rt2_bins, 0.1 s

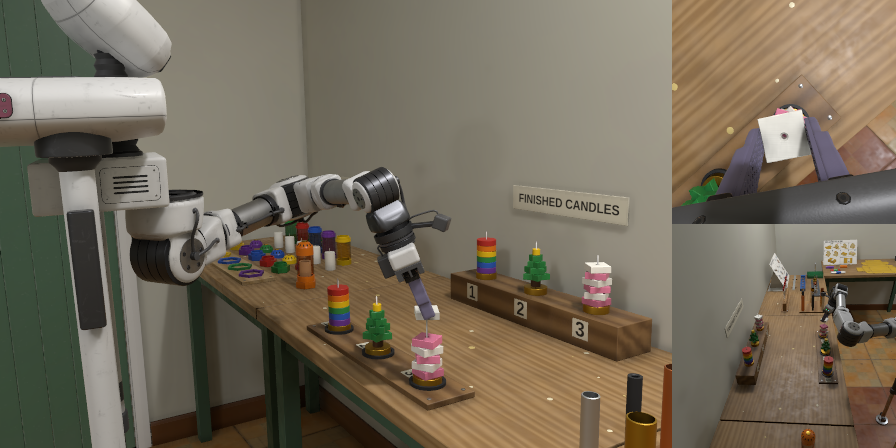R 653 -177 153, 34 -14 -93, -38 -93 0, 39. Base. Camera 161 -1128 483, 32 93 -17, 94 -33 -3

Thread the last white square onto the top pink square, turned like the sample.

0 128 128 123 128 128 128 177 128 128 128
